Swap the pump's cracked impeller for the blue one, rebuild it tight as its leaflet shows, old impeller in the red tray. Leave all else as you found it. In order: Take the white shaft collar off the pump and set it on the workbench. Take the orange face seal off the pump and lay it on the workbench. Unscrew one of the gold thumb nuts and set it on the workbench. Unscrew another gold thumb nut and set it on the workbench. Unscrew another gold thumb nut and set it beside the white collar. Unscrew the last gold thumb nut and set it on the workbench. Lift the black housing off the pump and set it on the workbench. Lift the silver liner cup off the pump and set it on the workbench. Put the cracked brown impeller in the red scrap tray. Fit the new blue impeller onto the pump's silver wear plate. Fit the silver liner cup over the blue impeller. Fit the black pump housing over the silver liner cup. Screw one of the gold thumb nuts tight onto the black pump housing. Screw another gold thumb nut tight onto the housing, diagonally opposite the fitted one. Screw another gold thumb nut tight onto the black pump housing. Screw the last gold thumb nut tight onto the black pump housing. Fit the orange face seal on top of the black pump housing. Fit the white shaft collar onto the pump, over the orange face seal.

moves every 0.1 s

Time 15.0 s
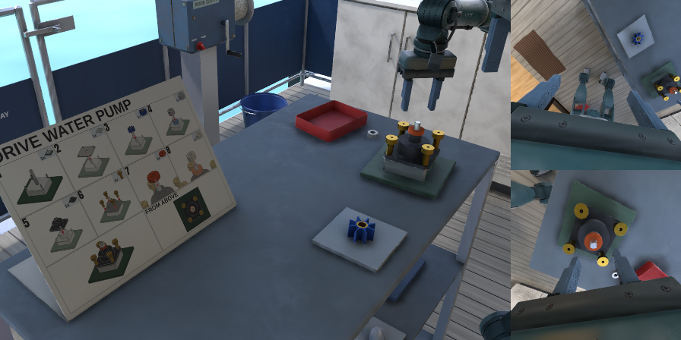C532 R592621511499600500400499493052e647579562 L582562403500600500491500600110e628540354

R503518490
R501512498
hold
hold
hold
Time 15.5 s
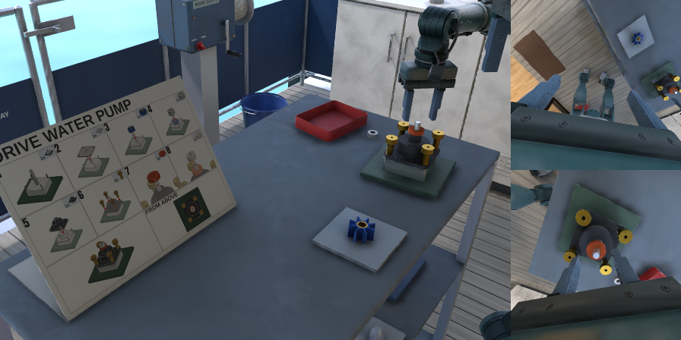C532 R593625510499600500400499494052e647581562 L582562403500600501491499600110e628540354

R499506499
R499513499
R500516500
R500514500
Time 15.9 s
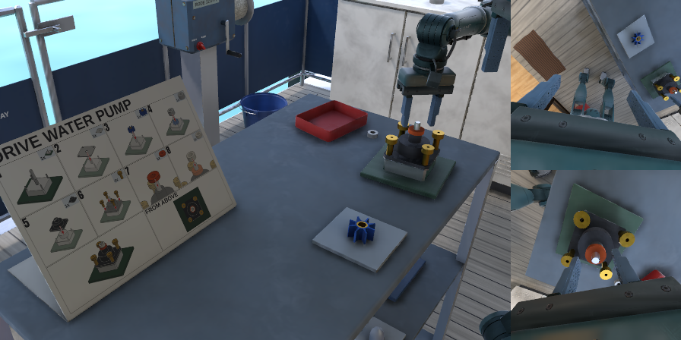C532 R593629510499600500400499494052e647582562 L582562403500600501491499600110e628540354

R500511500
R500508500
hold
hold
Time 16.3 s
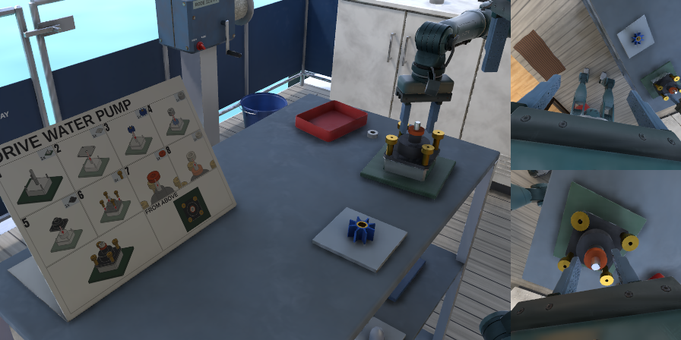C532 R592633510499600500400499494052e647583562 L582562403500600501491499600110e628540354

R500500500500500501460
R500500500500500501460
R500500500500500500460
hold
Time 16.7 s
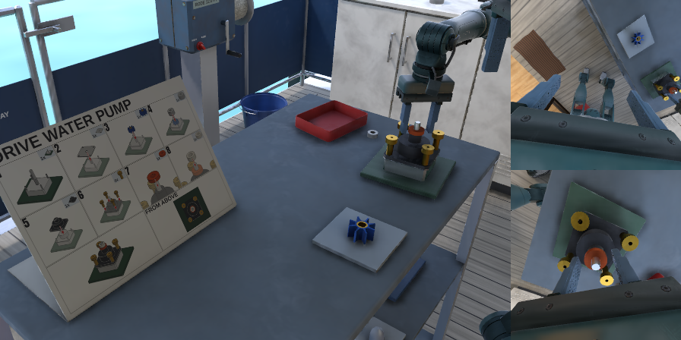C532 R592633510499600500400499494051e647583562 L582562403500600501491499600110e628540354

hold
R500500500500500500460
R500500500500500500490
R500500500500500500490
R500500500500500500490
R500500500500500500490
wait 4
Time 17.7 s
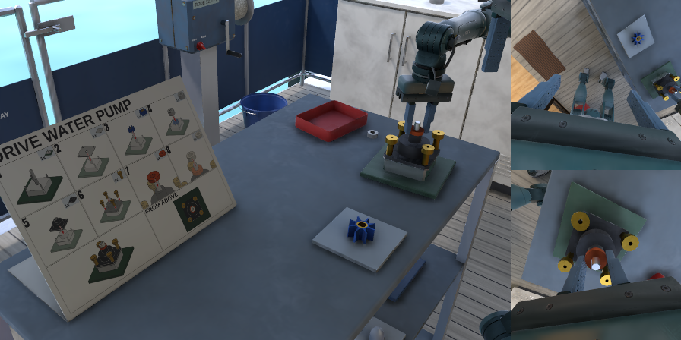C532 R593633510499600500400499494033e647583562 L582562403500600501491499600110e628540354

R500487500
R501475501500503500500
R503471506500514500500
R507474514500528500500
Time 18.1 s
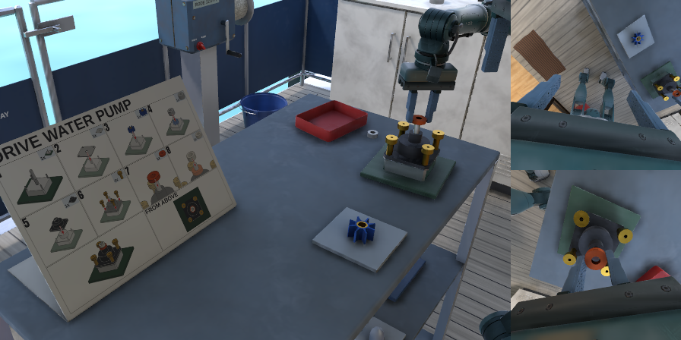C532 R593624511498600500400498503034e648581562 L582562403500600501491499600110e628540354

R514484528500541500500
R520496540500550500500
R523508545499553499500
R522517544499554499500
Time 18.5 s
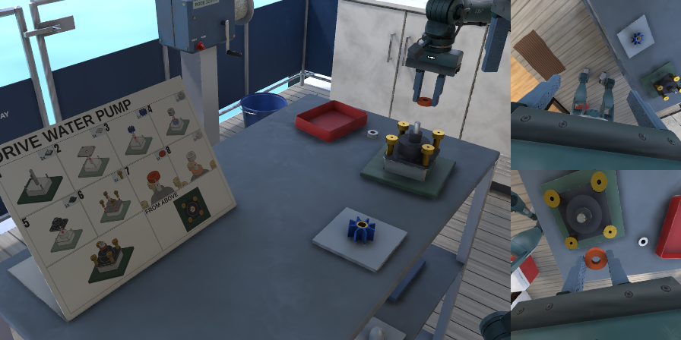C532 R601622526499600499425499566034e663579568 L582562403500600501491499600110e628540354

R520527538500554500500
R517535532501554500500
R513543524501554500500e522498503
R509547518500554500500e512501501
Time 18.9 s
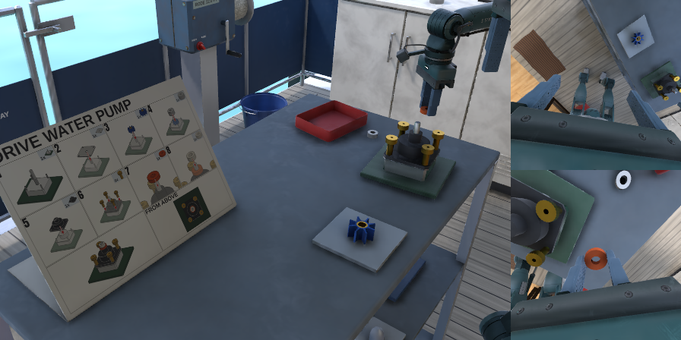C532 R608636540499600500497500600035e678577570 L582562403500600501491499600110e628540354

R505549511500554500500e504501501
R503546506500551500500e496502500
R502536503501537500500
R501524501501522500500
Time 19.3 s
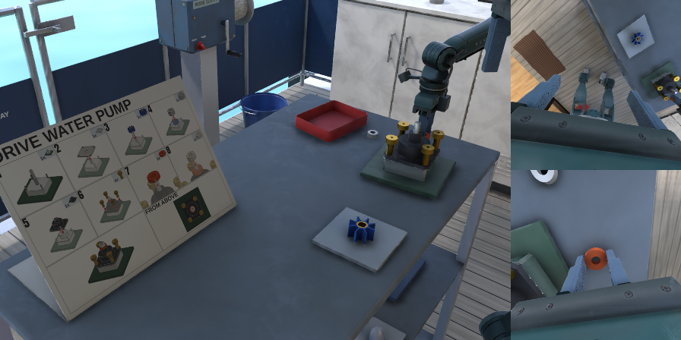C532 R610656544500600500563500578035e677578570 L582562403500600501491499600110e628541354

R500514500500510501500
R500508500
R500503500500500500500
R500502500500500500517
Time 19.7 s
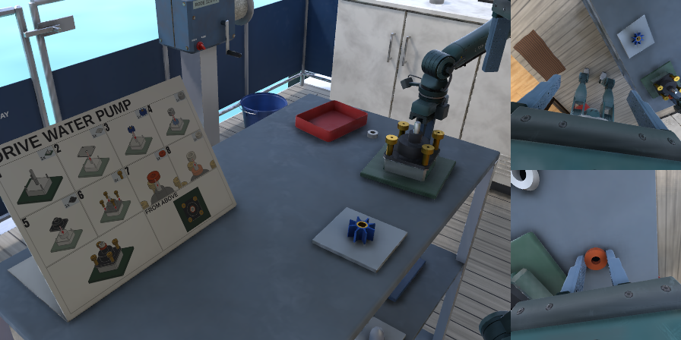C532 R610659544499600500570501572035e676579570 L582561403500600501491499600110e628540354

hold
hold
hold
hold
hold
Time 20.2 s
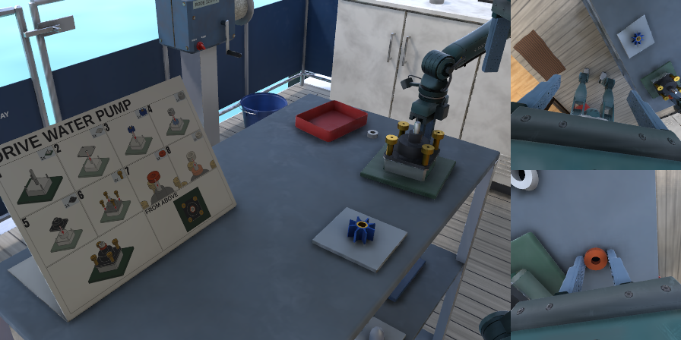C532 R610660544499600500570501571042e676579570 L582562403500600501491499600110e628541354

hold
hold
hold
hold
R500485500500505500487
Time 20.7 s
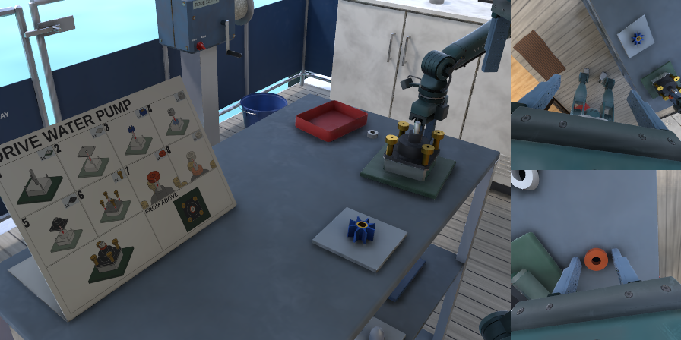C532 R610659544499600500570501571052e676579570 L582562403500600501491499600110e628541354

R499468499500512500500
R495452495500519500500
R491444489500524500500
R483443481500526500500
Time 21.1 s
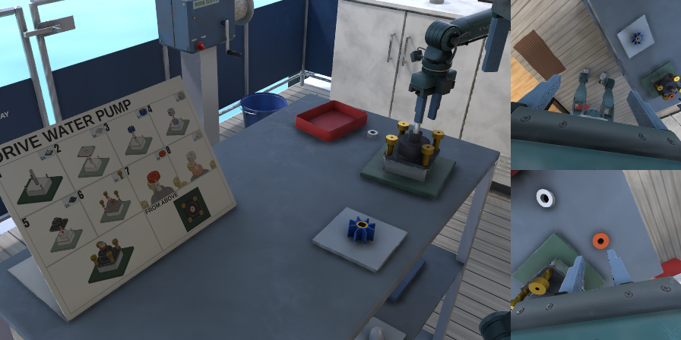C532 R607638540498600500588501547038e678577570 L582561403500600500491500600110e628540354

R475448472500526499500
R467459462500527499500
R461472455500527500500e441503486 Le499500500
R458485451500527500500e438500480
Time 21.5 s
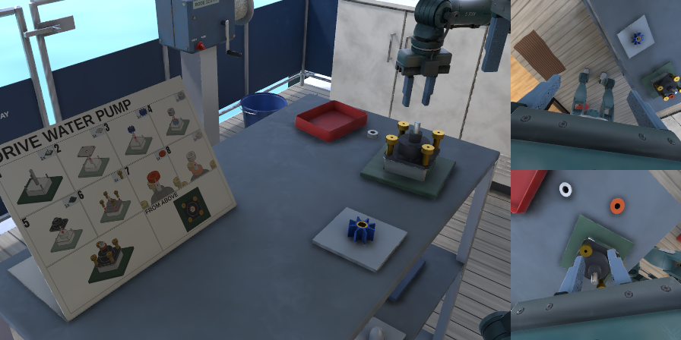C532 R592622524499600500600501508038e658580566 L582562403500600500491500600110e628541354

R458495451500527500500
R464508458500527500500
R472518467500525501500
R485522482500518501500
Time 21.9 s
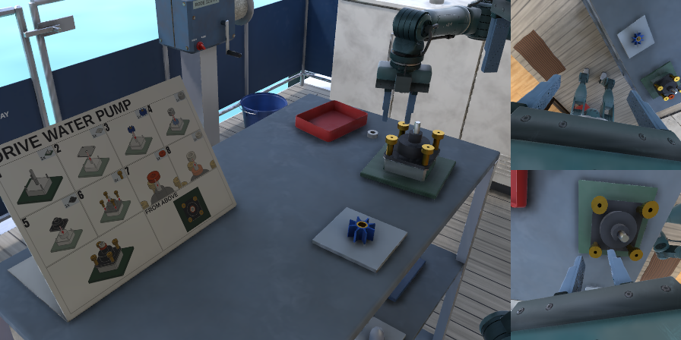C532 R579626507500600500596500471038e637581556 L582562403500600500491500600110e628540354

R495520494500509501500
R499512500499503501500
hold
R500500500500500500500
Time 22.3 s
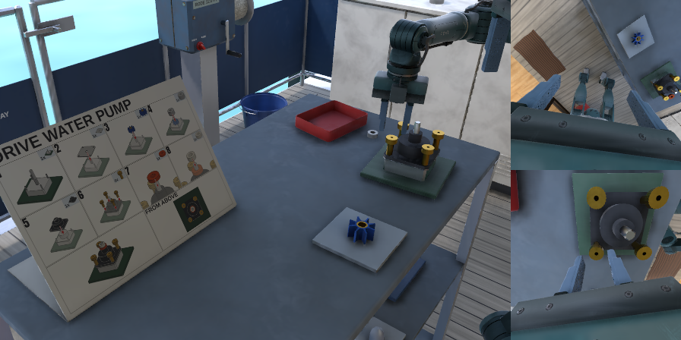C532 R578631507499600499594501466038e636583555 L582562403500600500491500600110e628540354

hold
R500501500
R501508500
R501516500
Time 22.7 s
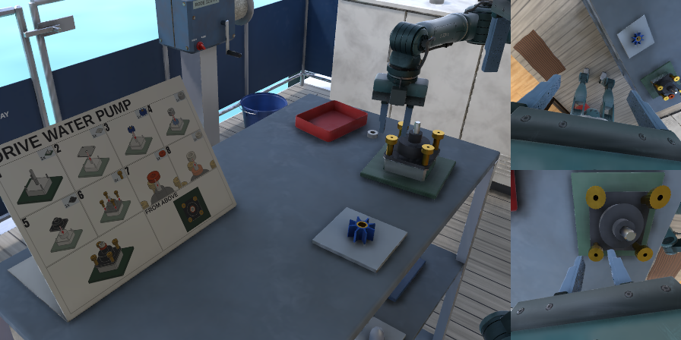C532 R578633506499600500594501466038e636584555 L582562403500600501491499600110e628540354

R500516500
R500512500
hold
hold
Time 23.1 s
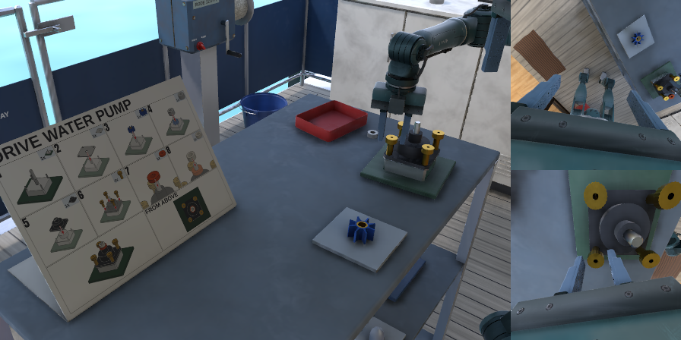C532 R578637506499600500594501466038e636585555 L582562403500600501491499600110e628540354

R500500500
R500500500500500500462
hold
hold
hold
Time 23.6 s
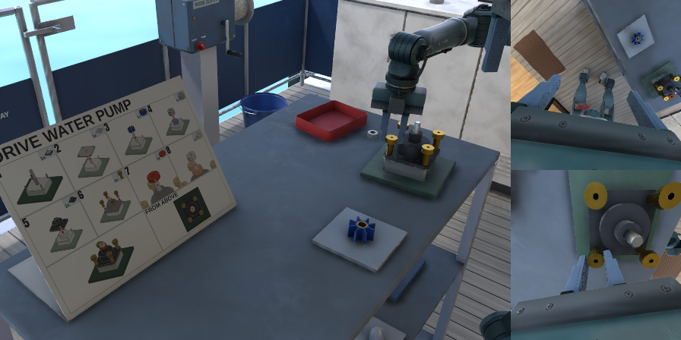C532 R578637506499600500594501466027e636585555 L582562403500600500491500600110e628540354

hold
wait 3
R500500500500475500500
R500500500500450499500
R500500500500441499500e499496500
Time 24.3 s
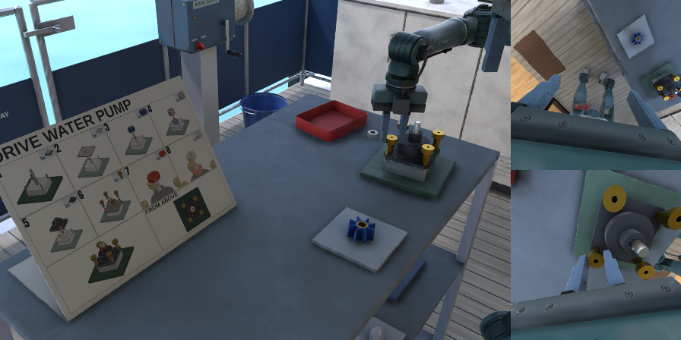C532 R578637506499600500600501502026e636585555 L582562403500600500491500600110e628540354

R500500500500441499500
R500500500500440499500
R500500500500440499500
R501500500500441499500
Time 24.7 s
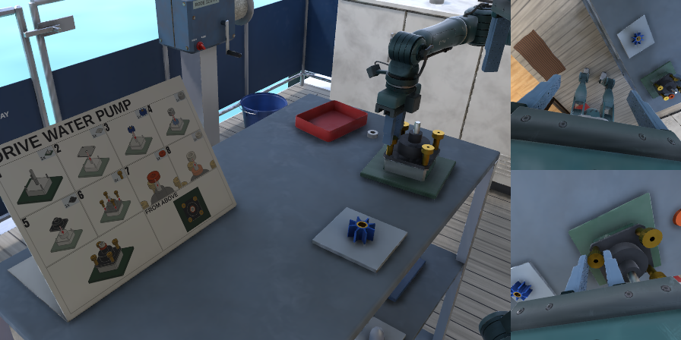C532 R578637506499600499561501579026e636584555 L582561403500600500491500600110e628541354

R501500500500441500500
R500500500500440500500
R500500500501440500500e500498500
R500500500501440500500
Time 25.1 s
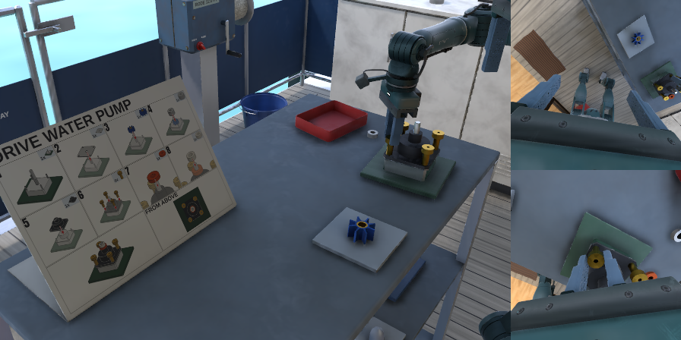C532 R578637506499600499477501597026e636584555 L582561403500600501491499600110e628541354

R500500500501440500500
R500500500501441500500
R500500500501440500500e498497499
R500500500501440500500
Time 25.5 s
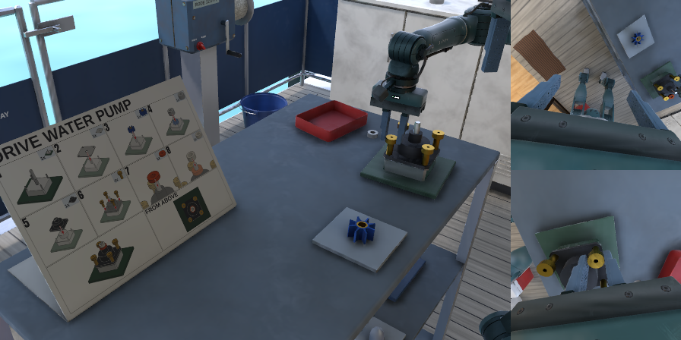C532 R578637506499600499409500542026e636584555 L582562403500600500491500600110e628541354

R500500500500441500500
R500500500500440500500
R500500500500440500500
R500500500500440500500
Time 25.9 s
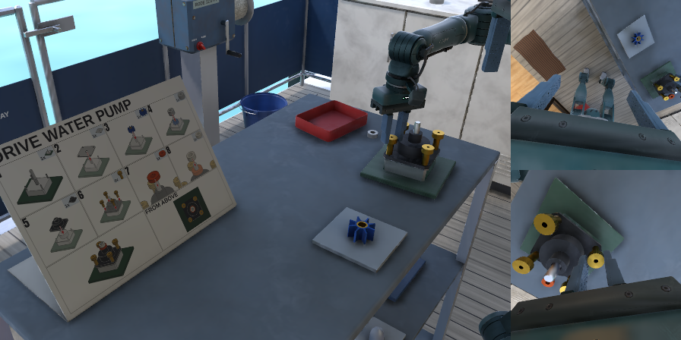C532 R578637506499600499410499456026e636584556 L582561403500600500491500600110e628541354

R500500500500440500500e500497500
R500500500500440500500
R500500500500440500500
R500500500500441499500
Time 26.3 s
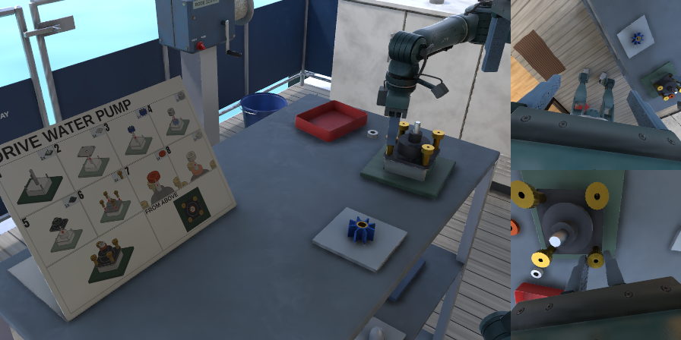C532 R578637506499600499479499402026e636583556 L582562403500600501491499600110e628541354

R500500500500445500500
R500500500500465500500
hold
R500500500500498500500
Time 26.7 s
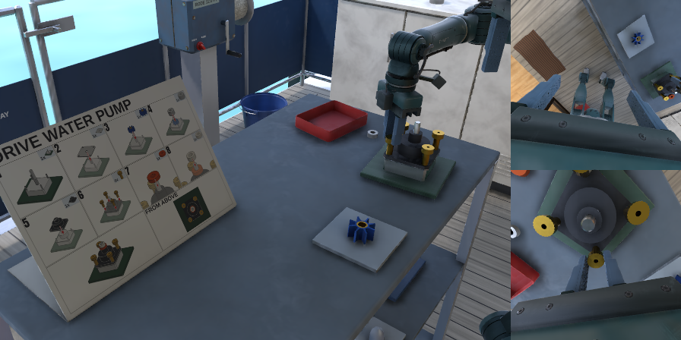C532 R578637506499600499531499405026e636584556 L582562403500600501491499600110e628541354

hold
hold
R500500500500525500512
R500500500500550500500e500498500
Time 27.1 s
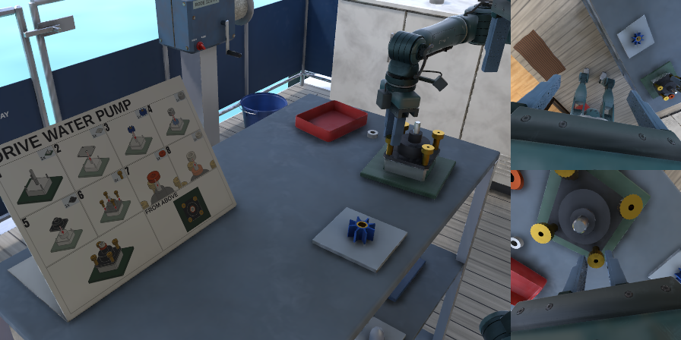C532 R578637506499600499506499400035e636584556 L582562403500600500491500600110e628541354

R500500500500559500500
R500500500500560500500
R500501500500560500500
R500500500500560500500
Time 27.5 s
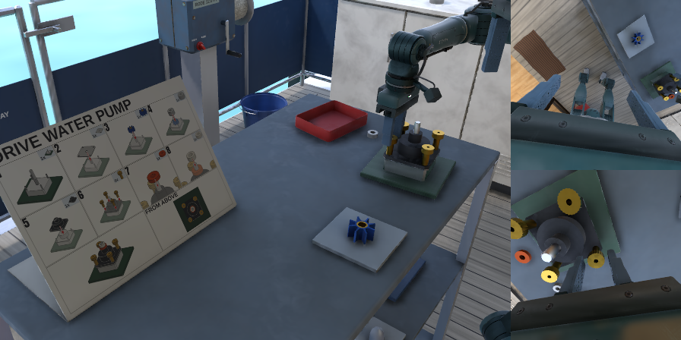C532 R578637506499600499426499433038e636584556 L582562403500600500491500600110e628540354

R500500500500559500500e498498499
R500500500500559500500
R500500500500560500500
R500500500500560500500
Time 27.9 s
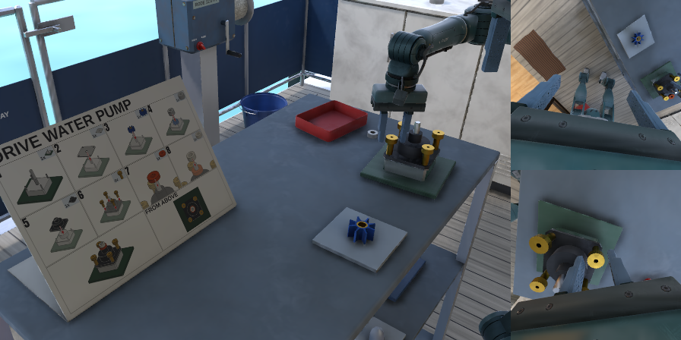C532 R578637506499600499401500515038e636584555 L582561403500600500491500600110e628541354

R500500500500560500500
R500500500500560500500
R500500500500559501500e500498500
R500500500501559500500
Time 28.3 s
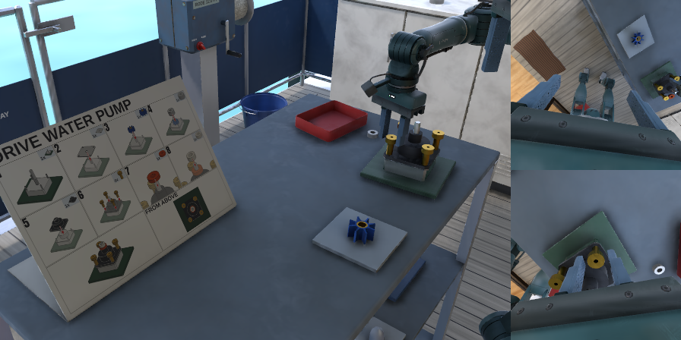C532 R578637506499600499450500587038e636584556 L582561403500600501491499600110e628541354

R500500500500560500500
R500501500500560500500
R500500500500560500500
R500500500500560500500
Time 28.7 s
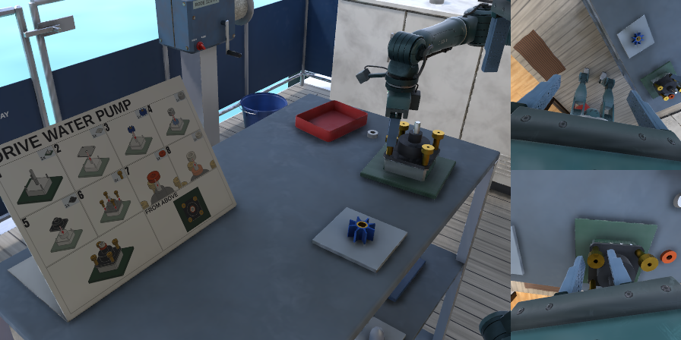C532 R578637506499600499537501593038e636585555 L582562403500600500491500600110e628541354

R500500500500559500500e501498501
R500500500500560500500
R500500500501560500500
R500500500501559500500
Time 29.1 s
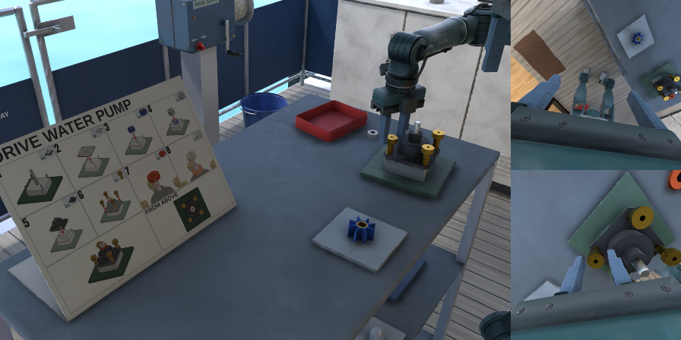C532 R578637506500600500596500530038e636585555 L582562403500600500491499600110e628541354

R500500500500559500500
R500500500500556501478
R500500500500535500500
R500500500500513500500
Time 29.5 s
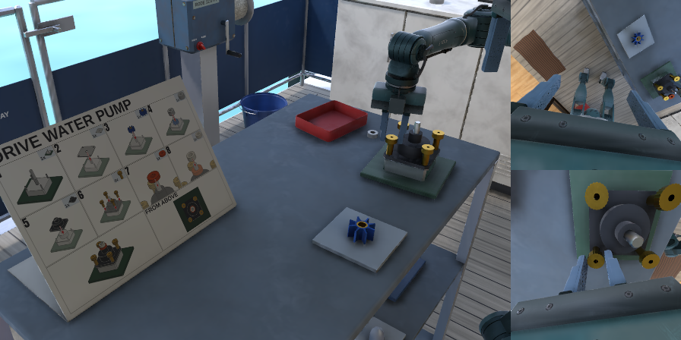C532 R578637506500600500594500466027e636585555 L582562403500600500491499600110e628541354

hold
hold
hold
R500501500500495500500
R500500500500475500500e501496501
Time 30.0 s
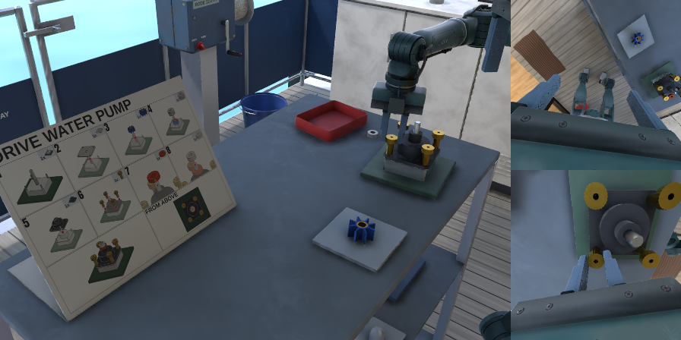C532 R578637506499600500595500468026e636585555 L582562403500600501491499600110e628541354

R500500500500453500500
R500500500500442500500
R500500500500440500500
R500500500500440500500
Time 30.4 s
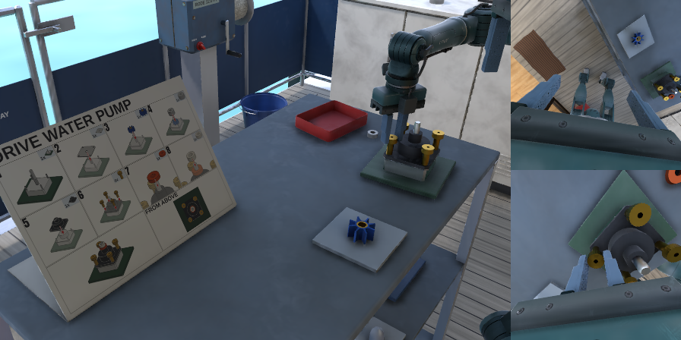C532 R578637506499600500589501545026e636585555 L582562403500600500491500600110e628540354

R500500500500441499500
R500500500500441499500
R501500500500440500500e499495500
R501500500500440500500
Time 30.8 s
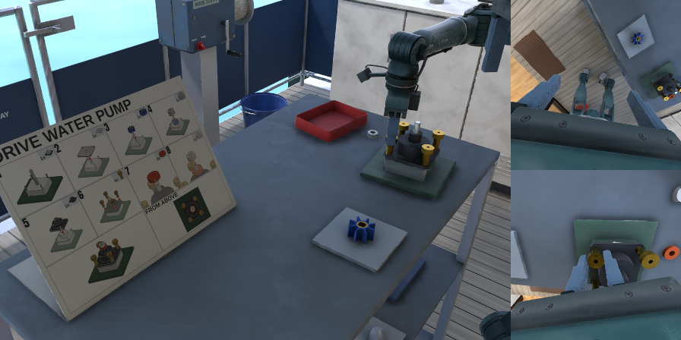C532 R578637506499600499521501598026e636584555 L582562403500600500491499600110e628541354

R501500500500440500500
R500500500500440500500
R500500500500441500500
R500500500500440500500
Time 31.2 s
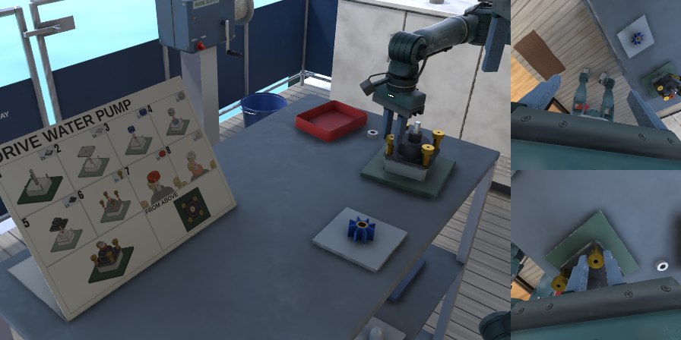C532 R578637506499600499437500578026e636584556 L582561403500600500491500600110e628541354

R500500500501440500500
R500500500501440500500
R500500500500440500500e500497500
R500500500500440500500
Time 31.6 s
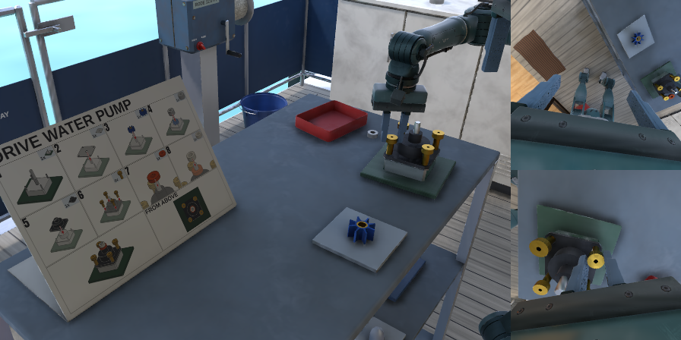C532 R578637506499600499400499499026e636584556 L582561403500600501491499600110e628541354

R500500500500440500500
R500500500500440500500
R500500500500440500500
R500500500500441500500
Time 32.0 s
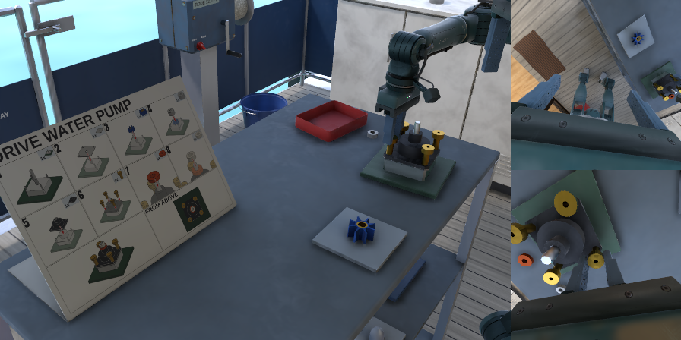C532 R578637506499600499438499421026e636584556 L582562403500600501491499600110e628541354

R500500500500441500500e500498500
R500500500501440500500
R500500500501444500500
R500500500501465500500
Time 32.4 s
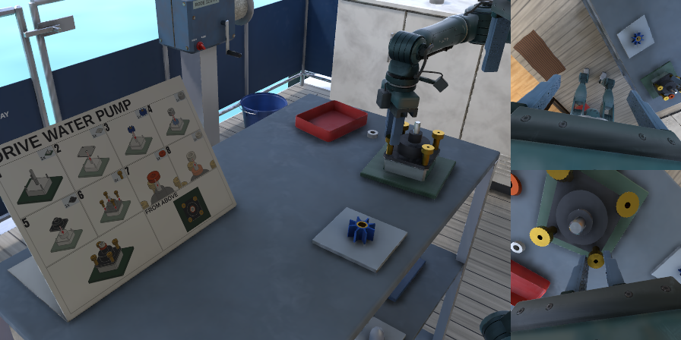C532 R578637506499600499521499402026e636583556 L582562403500600500491500600110e628540354

hold
R500500500501498500500
hold
hold
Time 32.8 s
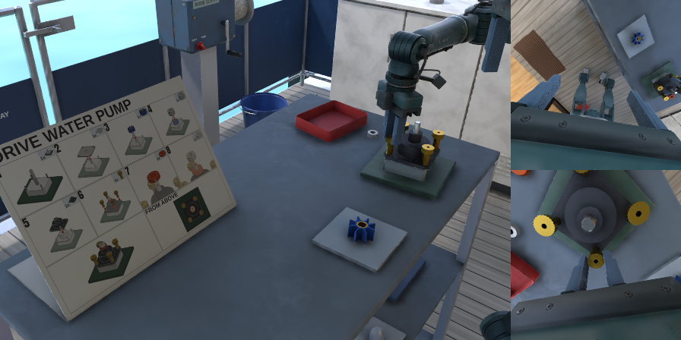C532 R578637506499600499531499405026e636583556 L582562403500600500491500600110e628540354

R500500500500525500512
R500500500500550500500e498498499
R500500500501559500500
R500500500500559500500
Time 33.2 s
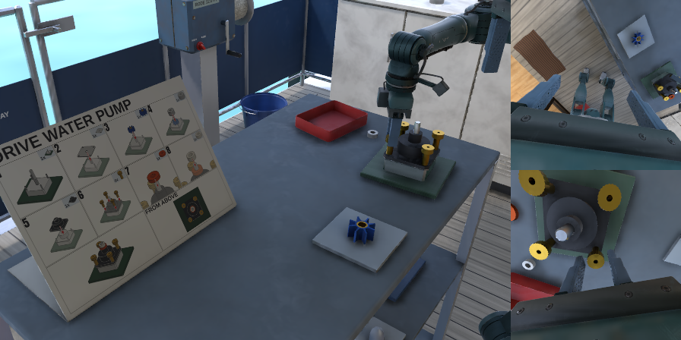C532 R578637506499600499473499404038e636583555 L582562403500600500491500600110e628541354

R500500500500559500500
R500500501500560500500
R500500500500560500500
R500501500500560500500e500499500
